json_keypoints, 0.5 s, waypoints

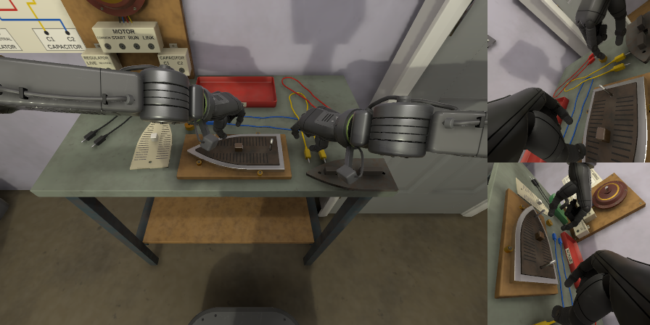R 469 -134 88, 35 -1 -94, 64 73 24, 17, tips 13 18 104, 13 60 105, 5 36 62, -8 34 55, -18 33 50. L 501 28 95, 23 -4 -97, -69 70 -19, 19, tips 13 -18 104, 13 -61 105, 5 -37 62, -8 -34 56, -18 -33 50. Base. Head 0 52. Camera 128 -1 452, 61 0 -79, 0 -100 0
{"right": {"points": [426.4, -132.9, 200.4, 456.9, -147.4, 83.8, 480.7, -120.1, 92.6], "thumb": [12.6, 18.4, 103.9], "index": [13.2, 60.3, 105.3], "middle": [5.1, 36.2, 62.4], "ring": [-8.3, 33.6, 55.2], "little": [-18.0, 33.1, 50.1]}, "left": {"points": [473.2, 33.4, 212.0, 487.4, 41.5, 91.6, 513.8, 14.5, 99.1], "thumb": [12.7, -17.9, 104.3], "index": [13.1, -61.0, 105.4], "middle": [5.1, -36.9, 62.4], "ring": [-8.0, -33.9, 55.6], "little": [-17.9, -32.7, 50.0]}, "base": [0.0, 0.0, 0.000], "head": [-0.001, 0.909]}

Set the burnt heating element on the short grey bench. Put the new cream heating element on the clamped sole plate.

{"right": {"points": [411.8, -23.9, 197.9, 483.2, -46.0, 102.2, 489.6, -9.4, 105.8], "thumb": [12.7, 18.3, 103.9], "index": [13.1, 60.1, 105.3], "middle": [5.0, 36.7, 61.9], "little": [-17.4, 33.1, 49.4]}, "left": {"points": [485.8, 181.6, 206.7, 535.5, 204.5, 98.2, 544.5, 167.2, 101.3], "thumb": [12.8, -17.9, 104.3], "index": [13.0, -61.3, 105.4], "middle": [5.1, -37.0, 62.6], "ring": [-8.0, -34.0, 55.7], "little": [-18.2, -32.6, 49.7]}, "head": [-0.004, 0.907]}
